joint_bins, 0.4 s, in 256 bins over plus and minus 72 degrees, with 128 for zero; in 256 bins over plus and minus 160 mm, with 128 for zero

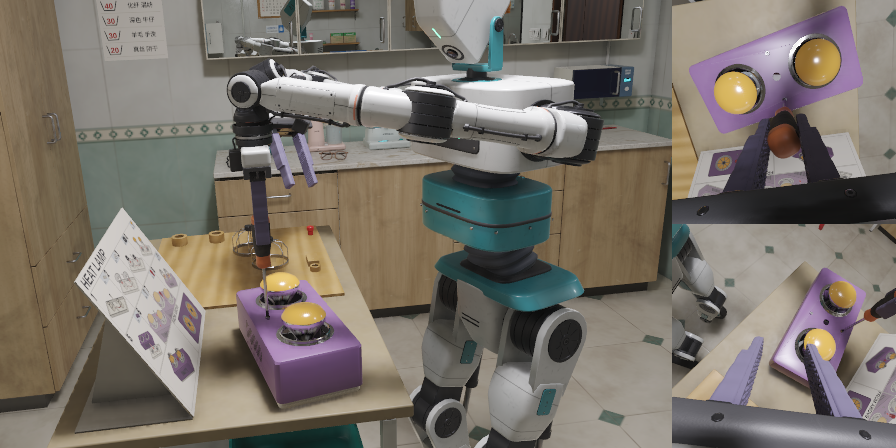R joints 108 64 -92 110 -54 74 -58, 408 -157 307, -1 57 -82, 97 21 14, 50. L joints 102 -1 -91 45 -80 98 -153, 566 11 264, -1 0 -100, 34 94 0, 31. Torso joints 390. Base. Camera 955 1045 625, -44 -85 -30, -88 47 -4

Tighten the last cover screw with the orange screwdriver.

128 128 128 128 128 128 128 99 130 128 128 127 129 129 157 1 128 128 128 128
